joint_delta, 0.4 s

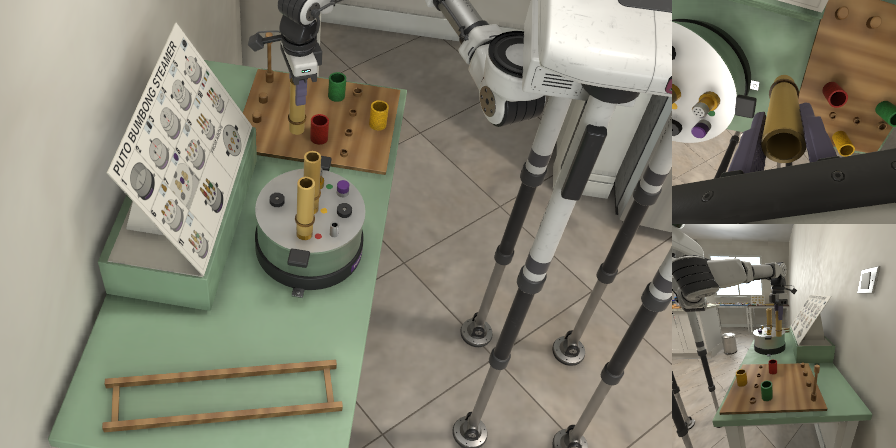R joints 60 101 -75 114 -74 99 31, 667 -9 266, 0 0 -100, 43 -90 0, 32. Torso joints 628. Base. Camera 437 1314 1481, 6 -63 -77, -99 -16 5

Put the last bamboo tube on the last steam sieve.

R424553543542576495636490 B500500500
